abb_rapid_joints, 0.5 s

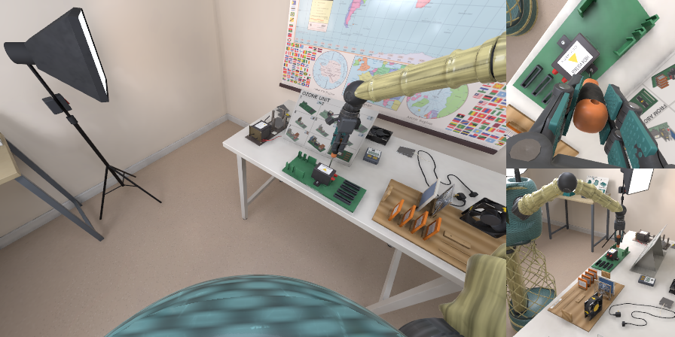R joints 134 41 22 96 -57 -57 -48, 771 -414 204, -1 -2 -100, 96 -29 0, 31. Torso joints 801. Camera 131 -5 731, 70 -4 -72, -5 -100 0
MoveAbsJ [133.8,40.8,21.9,95.6,-56.8,-57.5,-48.1], vmax, fine, tool0;
g_MoveTo 31.1;
Set_torso [801.0];

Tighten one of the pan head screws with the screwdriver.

MoveAbsJ [130.4,46.7,30.5,96.3,-65.0,-62.5,-103.7], vmax, fine, tool0;
g_MoveTo 21.7;
Set_torso [799.2];
